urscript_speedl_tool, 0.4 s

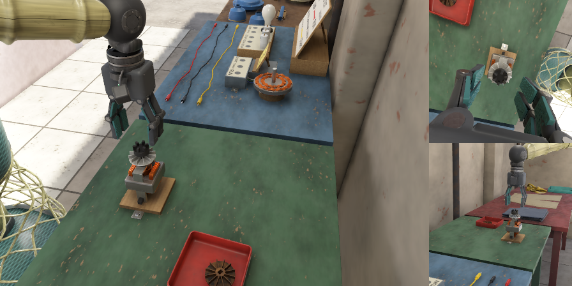R -157 416 562, -1 100 -1, -96 0 26, 67. Camera 1389, 0 63 78, 100 0 0

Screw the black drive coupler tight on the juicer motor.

speedl(in_tool([-0.001, 0.000, -0.081, 0.00, 0.00, 0.00]), a=5)
rq_move(103)
